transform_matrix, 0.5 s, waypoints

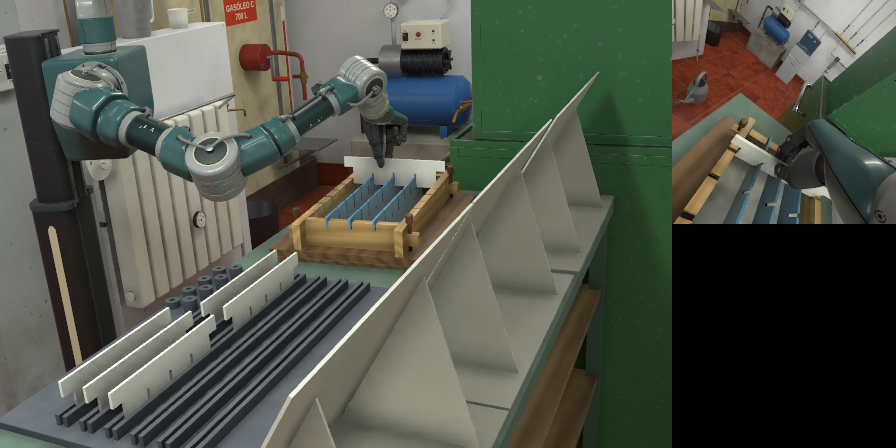R 635 -41 118, 1 6 -100, 32 95 6, 0, tips 14 40 124, 24 54 125, 6 55 125, -10 42 56, -22 42 51. Base. Camera 719 -1637 551, -11 94 -34, 99 9 -7
matrix: -0.949 0.316 0.015 0.635 0.316 0.947 0.058 -0.041 0.004 0.060 -0.998 0.118; gripper: 0.000; thumb: 0.014 0.040 0.124; index: 0.024 0.054 0.125; middle: 0.006 0.055 0.125; ring: -0.010 0.042 0.056; little: -0.022 0.042 0.051
base: 0.000 0.000 0.000

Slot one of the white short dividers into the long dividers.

matrix: -0.949 0.316 0.015 0.635 0.316 0.947 0.058 -0.041 0.004 0.060 -0.998 0.104; thumb: 0.016 0.055 0.119; index: 0.022 0.045 0.122; middle: 0.006 0.048 0.122; little: -0.021 0.042 0.051
